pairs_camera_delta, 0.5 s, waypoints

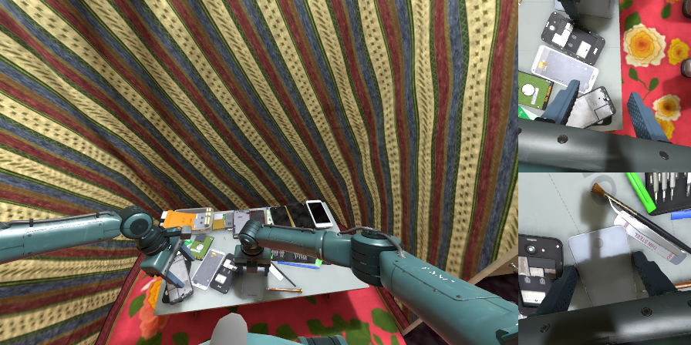R -18 336 686, 1 80 61, 100 3 -5, 74. L -206 272 559, 34 78 53, -15 60 -79, 64. Base. Camera 955, 0 -79 -61

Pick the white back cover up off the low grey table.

R: position x=+1 y=+0 z=+0 rotation rx=+0.0 ry=-0.4 rz=-0.1 grip=-9 | L: position x=+0 y=+0 z=+0 | base forward=+0 left=+0 turn_left=+0.0
